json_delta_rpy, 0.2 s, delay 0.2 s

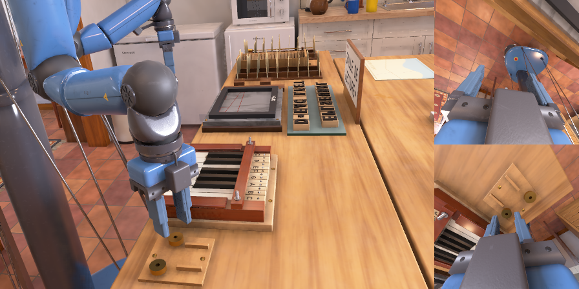R 250 -455 933, 0 0 -100, -83 -56 0, 35. L 300 300 1010, 0 0 -100, 0 -100 0, 94. Base. Camera 267 -950 1294, 12 89 -43, 98 -17 -9

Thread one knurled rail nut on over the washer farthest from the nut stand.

{"right": {"position": {"x": -0.3, "y": 0.2, "z": -4.7}}}
